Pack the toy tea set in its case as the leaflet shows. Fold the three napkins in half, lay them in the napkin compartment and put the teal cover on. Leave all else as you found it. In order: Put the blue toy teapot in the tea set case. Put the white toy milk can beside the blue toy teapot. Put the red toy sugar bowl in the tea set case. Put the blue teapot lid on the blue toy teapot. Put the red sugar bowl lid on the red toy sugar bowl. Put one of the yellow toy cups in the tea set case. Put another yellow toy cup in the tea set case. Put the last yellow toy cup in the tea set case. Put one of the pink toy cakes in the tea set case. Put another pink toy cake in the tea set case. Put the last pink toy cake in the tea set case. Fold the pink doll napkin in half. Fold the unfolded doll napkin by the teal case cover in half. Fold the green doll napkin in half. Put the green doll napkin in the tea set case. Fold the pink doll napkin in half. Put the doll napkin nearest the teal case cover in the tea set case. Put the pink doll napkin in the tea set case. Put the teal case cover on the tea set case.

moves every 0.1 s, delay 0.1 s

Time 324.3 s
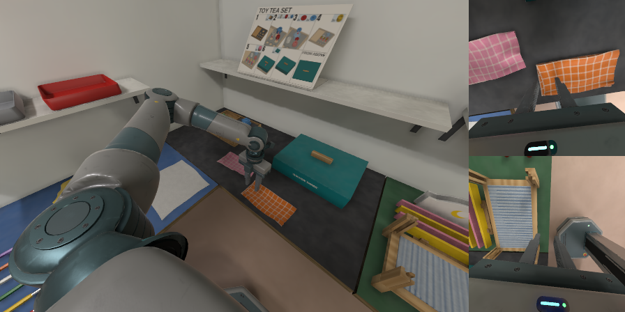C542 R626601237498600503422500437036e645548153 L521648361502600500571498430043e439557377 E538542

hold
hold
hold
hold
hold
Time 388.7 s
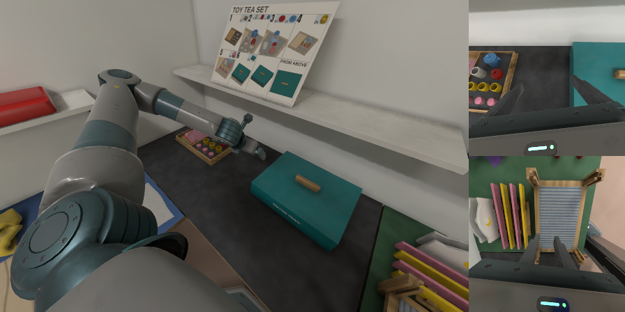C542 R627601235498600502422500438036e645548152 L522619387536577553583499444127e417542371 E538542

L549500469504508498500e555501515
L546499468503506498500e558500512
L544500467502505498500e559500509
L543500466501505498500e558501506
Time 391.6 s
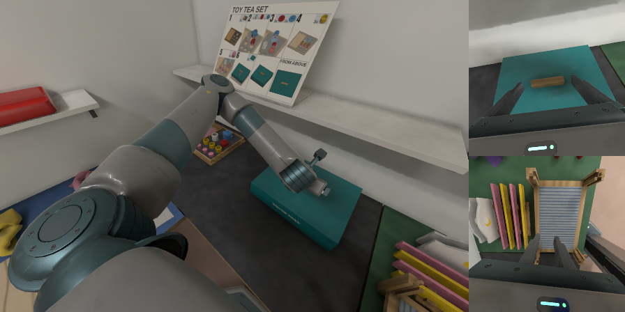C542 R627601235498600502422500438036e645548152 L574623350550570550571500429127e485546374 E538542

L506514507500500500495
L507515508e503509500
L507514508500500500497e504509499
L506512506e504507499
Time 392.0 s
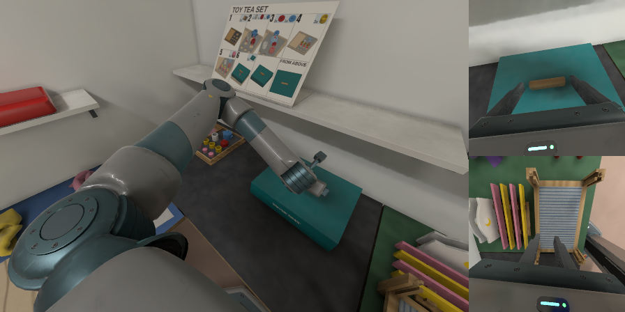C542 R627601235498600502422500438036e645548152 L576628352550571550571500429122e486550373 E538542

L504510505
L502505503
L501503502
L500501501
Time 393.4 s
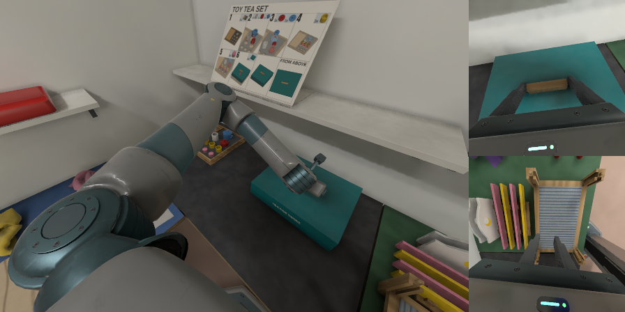C542 R627601235498600502422500438036e645548152 L579632355550571550571500429109e487552373 E538542

hold
hold
L499500500500500500494
hold
L499500500500500500493
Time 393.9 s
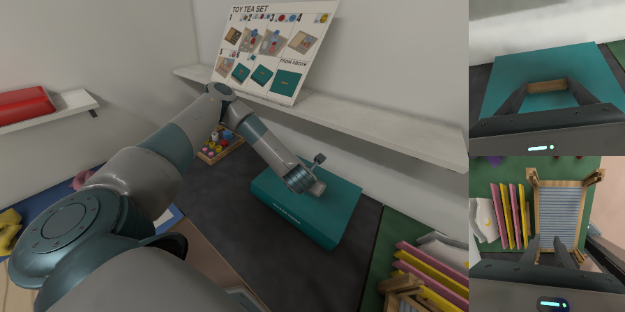C542 R627601235498600502422500438036e645548152 L579632355550571550571500429099e487552373 E538542

hold
L499500500500500500490
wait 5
L499498500
L499497500
L498494500
L498490500
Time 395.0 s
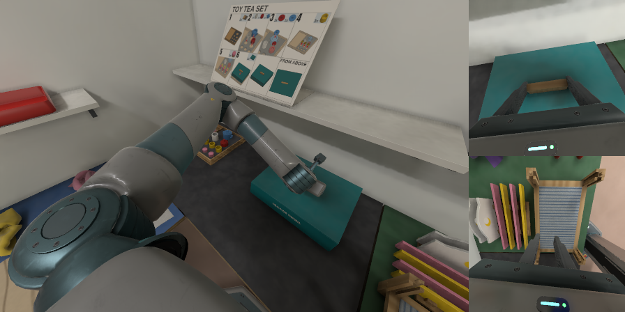C542 R627601235498600502422500438036e645548152 L579632355550571550571500429099e486552373 E538542

L497483501
L495477501e496483500
L494472501
L493471501501499499500
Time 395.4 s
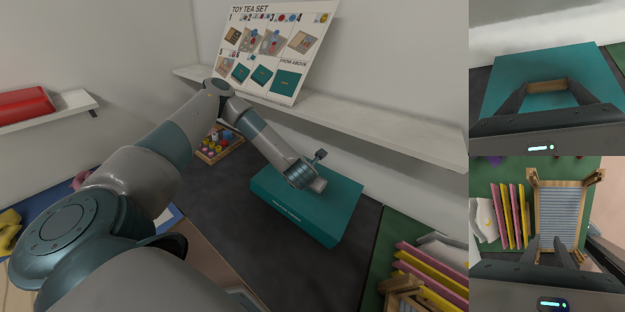C542 R627601235498600502422500438036e645548152 L578627355550571550571500429099e485549373 E538542

L491474503
L489477506
L487479509500500500500e481485503
L484481511e478485503
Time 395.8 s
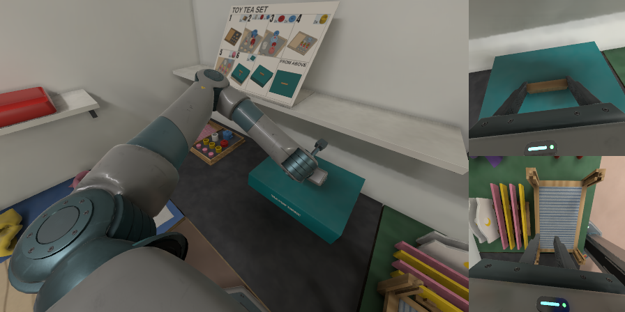C542 R627601235498600502422500438036e645548152 L575619357550570551571500430099e481543374 E538542

L483482512500499500500e479486502
L482484512e477490503
L485486510e481493502
L489489509e485494501
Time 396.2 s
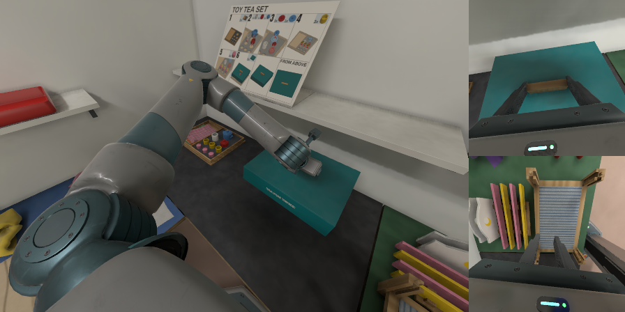C542 R627601235498600502422500438036e645548152 L569613361549571551572500430099e473537375 E538542

L493493505e492496500
hold
hold
hold
L492498505
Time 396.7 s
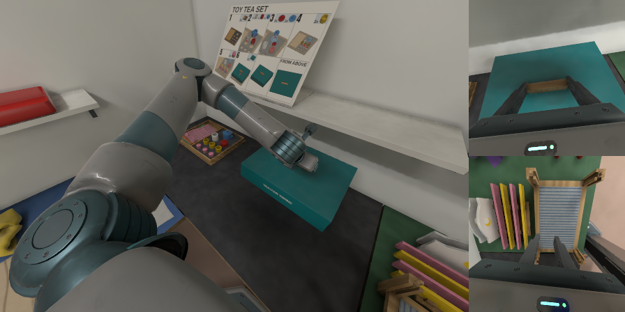C542 R627601235498600502422500438036e645548151 L567611363549571551572500430099e469536376 E538542

L485498511
L475498521e465501503
L468498527e456501502
L464498531500499499500e451501500
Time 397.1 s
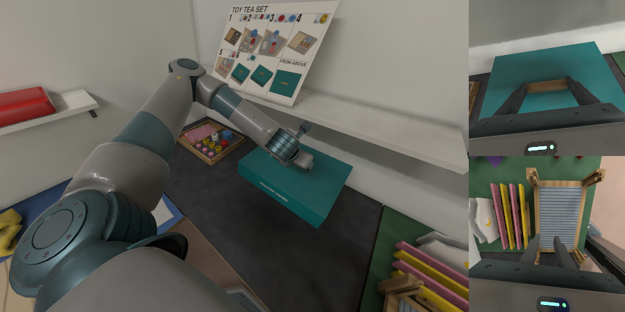C542 R627601235498600502422500438036e645548152 L563611367549571551571500430099e462536376 E538542

L463498532e449503498
L463498533e448503496
L462498532e451504493
L463498532501498500500e451504493
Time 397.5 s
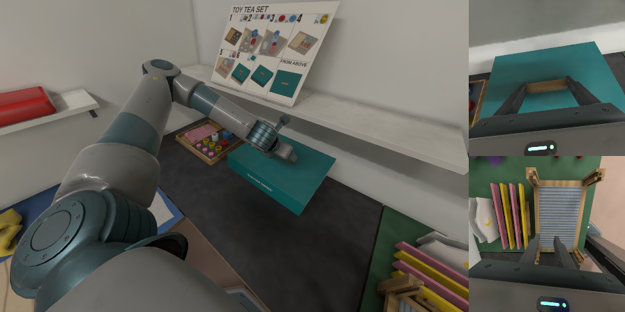C542 R627601235498600502422500438036e645548151 L551611378550570551572500430099e443537376 E538542

L463498532e454505491
L463498532e456504489
L463498532
L463498532
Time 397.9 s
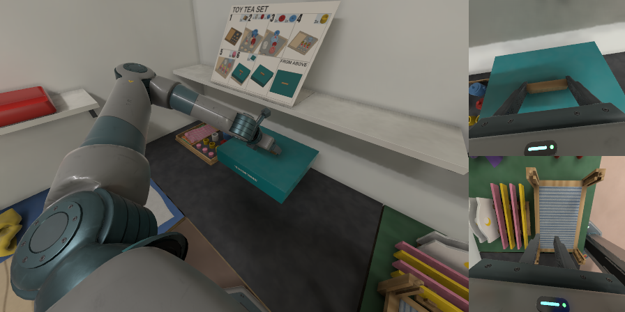C542 R627601235498600502422500438036e645548151 L538611390549570551572500431099e426538373 E538542

L463497532
L463498531e465505485
L464497532
L465498531
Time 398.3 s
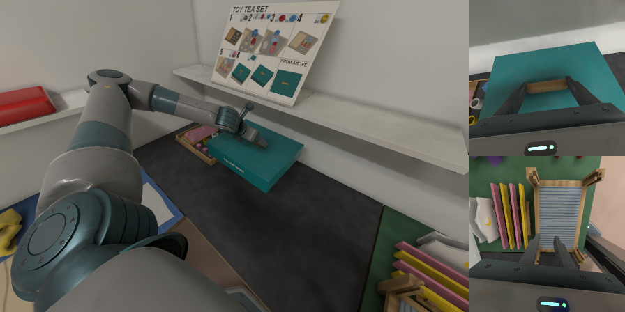C542 R627601235498600502422500438036e645548151 L526611402549570551572500431099e410541368 E538542

L465498530
L465498530
L465497530
L466497530
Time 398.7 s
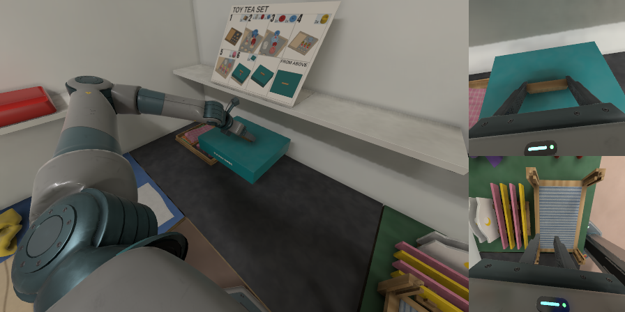C542 R627601235498600502422500438036e645548151 L513611414549570551572500431099e399544362 E538542

L466497530
L466498530
L465498530
L466497530
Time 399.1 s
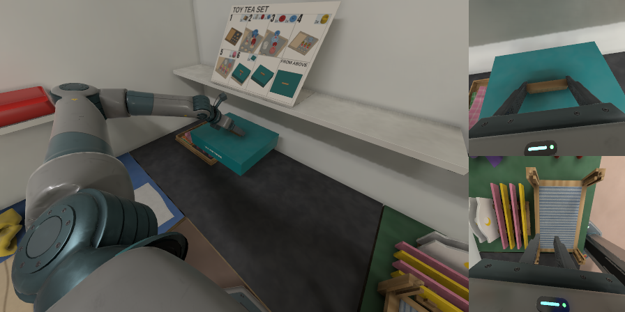C542 R627601235498600502422500438036e645548151 L501611426549570551572500431099e391547358 E538542

L466497530501498500500
L466497530
L466498530
L466497530
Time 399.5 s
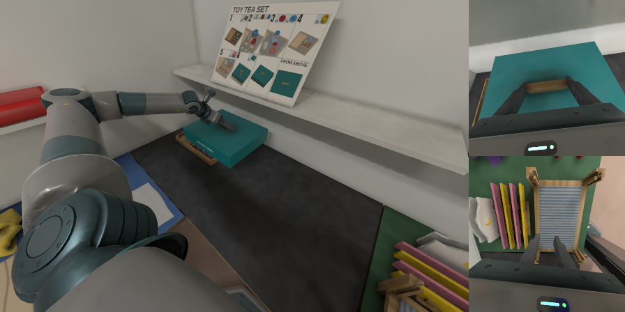C542 R627601235498600502422500438036e645548151 L489611437549570552573500432099e387549354 E538542

L466497530
L466497530
L466497529
L467498528
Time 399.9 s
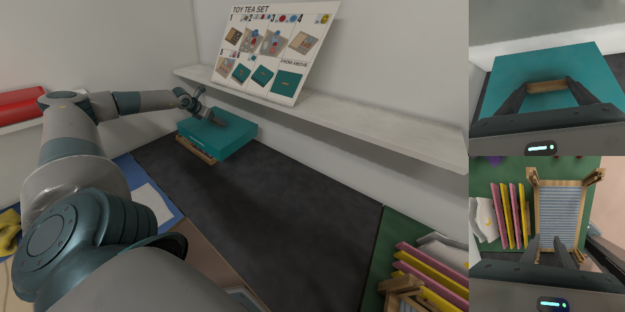C542 R627601235498600502422500438036e645548151 L478611448549570552573500432099e386550353 E538542

L469499527e505497503
L475501522
L481504516
L488509508
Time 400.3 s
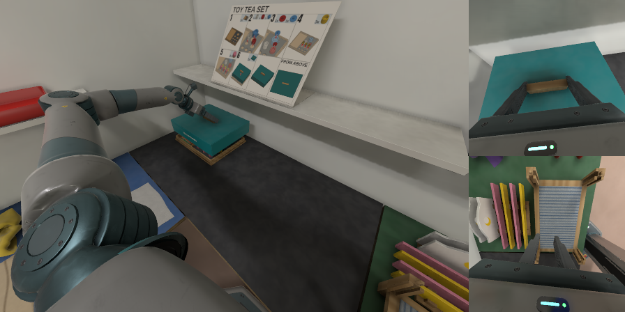C542 R627601235498600502422500438036e645548151 L467612459549570552573500432099e387550354 E538542

L494512503
L498512500
L499513499
L500513498
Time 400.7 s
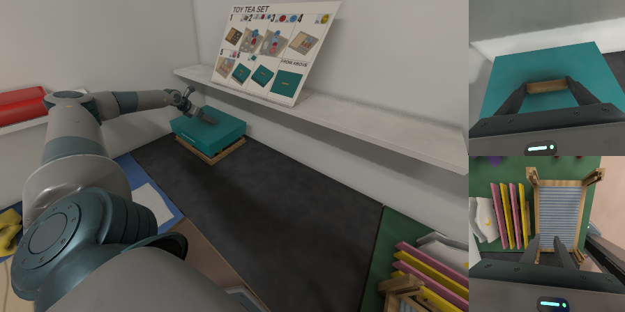C542 R627601235498600502422500438036e645548151 L464616461548570553573500432099e388551355 E538542

L500513498
L500510498
L500507499500501500500
hold
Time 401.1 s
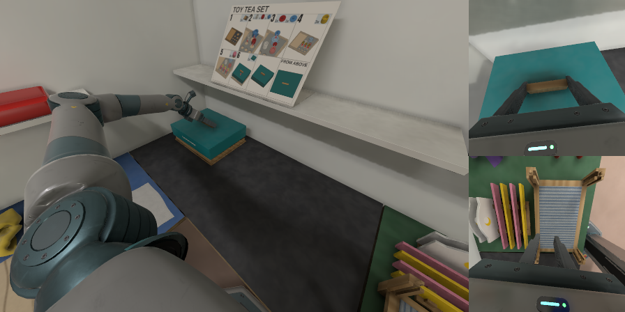C542 R627601235498600502422500438036e645548151 L464622461548570553573500432099e389552355 E538542

hold
hold
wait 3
L501497497
L501496497
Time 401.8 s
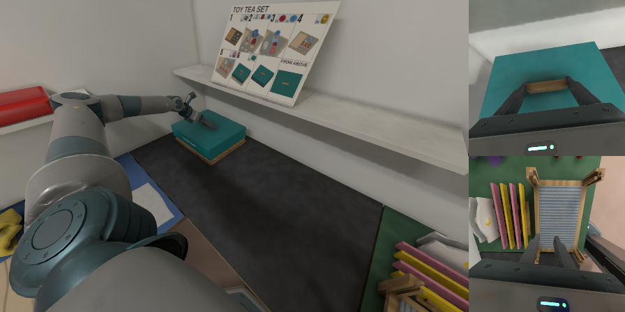C542 R627601235498600502422500438036e645548151 L464623461549570552573500431099e389552356 E538542

hold
hold
L500497498
hold
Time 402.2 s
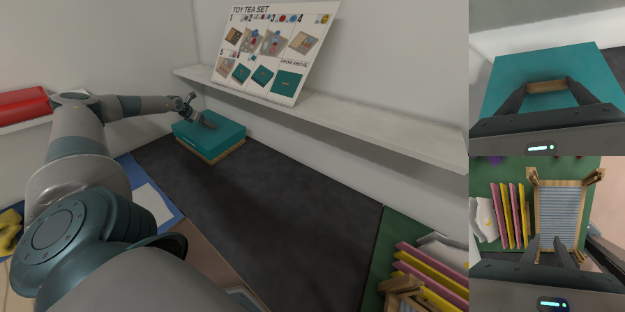C542 R627601235498600502422500438036e645548151 L464623461549570552573500431099e389552356 E538542

hold
L501498498
hold
L501499498
L500499499
L500500499
L500500499
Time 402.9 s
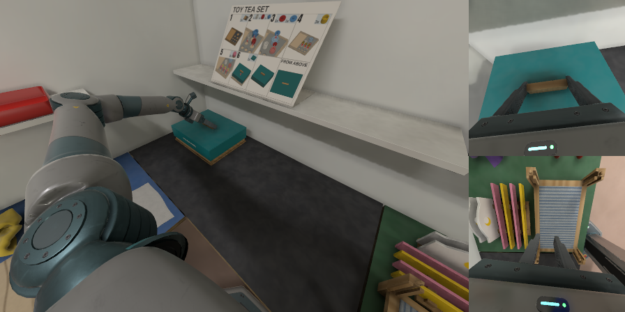C542 R627601235498600502422500438036e645548151 L464624461549570552573500431099e389552356 E538542

L500500498
L500500498
L500500498
L500501498
